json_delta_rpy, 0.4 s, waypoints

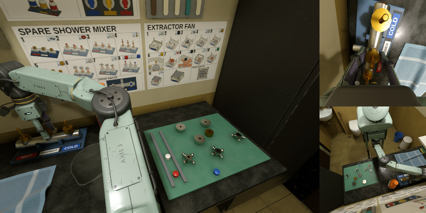R 750 336 84, 0 0 -100, -97 -24 0, 36. Base. Head -13 34. Camera 241 -21 489, 80 -19 -56, -23 -97 0

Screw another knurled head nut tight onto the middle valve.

{"arm": {"position": {"x": 0.8, "y": -0.1, "z": -3.1}, "rotation": {"roll": 0.0, "pitch": 0.0, "yaw": -45.4}, "grip": 0.21}, "base": {"forward": 0.1, "left": 0.0, "turn_left": 0.0}, "head": {"pan": 0.1, "tilt": 0.0}}
